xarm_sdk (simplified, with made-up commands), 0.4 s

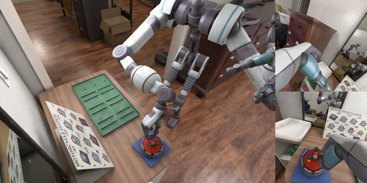R 743 190 92, 16 30 -94, 92 -39 3, 7, tips 21 39 153, 24 77 154, 9 56 78. L 598 408 557, 67 -50 -54, -64 -76 -9, 119, tips 21 14 152, 30 -130 154, 6 -130 154. Base. Camera 1135 363 899, -54 -41 -73, -64 76 5
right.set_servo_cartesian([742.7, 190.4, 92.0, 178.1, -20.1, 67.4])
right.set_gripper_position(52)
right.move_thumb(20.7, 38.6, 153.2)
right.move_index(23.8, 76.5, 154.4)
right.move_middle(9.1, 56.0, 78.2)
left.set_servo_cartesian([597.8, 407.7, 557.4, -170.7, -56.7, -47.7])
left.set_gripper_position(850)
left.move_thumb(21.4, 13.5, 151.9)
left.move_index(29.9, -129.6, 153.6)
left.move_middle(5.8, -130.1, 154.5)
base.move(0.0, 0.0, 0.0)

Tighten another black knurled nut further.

right.set_servo_cartesian([742.0, 189.8, 92.1, 177.6, -19.9, 54.9])
right.set_gripper_position(0)
right.move_thumb(24.8, 56.9, 148.3)
right.move_index(26.2, 61.7, 149.7)
right.move_middle(9.1, 56.0, 78.1)
left.set_servo_cartesian([597.9, 407.5, 557.4, -170.7, -56.6, -47.7])
base.move(0.1, 0.1, 0.0)
